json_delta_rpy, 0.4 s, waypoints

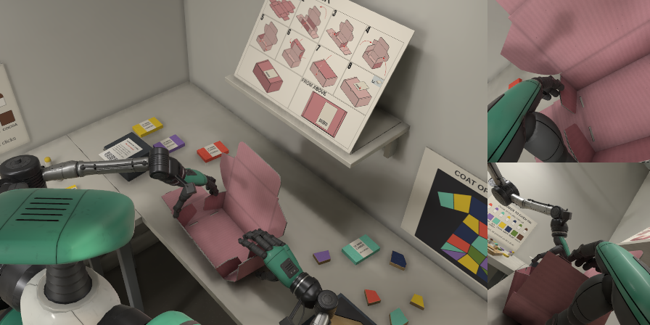R 481 -86 896, 14 85 -51, 8 51 86, 92, tips 15 -7 124, 21 100 125, 4 100 126, -12 100 122, -28 100 104. L 553 153 880, -8 1 -100, -98 20 8, 96, tips 15 22 118, 21 -117 117, 4 -115 120, -12 -116 117, -28 -113 96. Base. Camera -201 -534 1972, 60 42 -68, 57 -82 0

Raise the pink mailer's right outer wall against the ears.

{"right": {"position": {"x": 1.3, "y": 0.1, "z": -0.7}, "rotation": {"roll": 0.0, "pitch": 0.1, "yaw": 0.0}, "grip": 0.95, "thumb": {"thumb_x": 0.3, "thumb_y": 0.1, "thumb_z": 0.4}, "index": {"index_x": 0.1, "index_y": -0.1, "index_z": -0.1}, "middle": {"middle_x": 0.0, "middle_y": 0.2, "middle_z": 0.0}, "ring": {"ring_x": -0.2, "ring_y": -0.2, "ring_z": -0.2}, "little": {"little_x": 0.0, "little_y": -0.2, "little_z": 0.1}}, "left": {"position": {"x": -5.6, "y": 2.5, "z": -10.3}, "rotation": {"roll": 0.5, "pitch": 1.5, "yaw": 0.0}, "thumb": {"thumb_x": -0.1, "thumb_y": -0.1, "thumb_z": 0.0}, "index": {"index_x": 0.4, "index_y": 9.5, "index_z": 4.7}, "middle": {"middle_x": -0.1, "middle_y": -0.7, "middle_z": -0.2}, "ring": {"ring_x": -0.1, "ring_y": 0.0, "ring_z": 0.1}}, "base": {"forward": -0.1, "left": -0.2, "turn_left": 0.0}}
